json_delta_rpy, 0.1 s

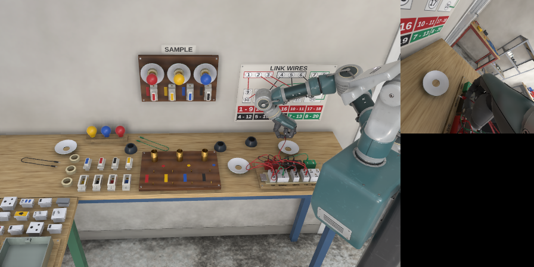R 470 -267 968, -17 5 -98, -64 -77 7, 0, tips 17 39 106, 19 52 107, 7 45 62, -10 43 56, -22 42 51. Base. Camera -173 772 1916, 59 -51 -63, -63 -77 3

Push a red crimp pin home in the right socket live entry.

{"arm": {"position": {"x": -9.8, "y": 0.3, "z": 1.5}, "rotation": {"roll": 2.6, "pitch": 1.7, "yaw": -7.0}}}
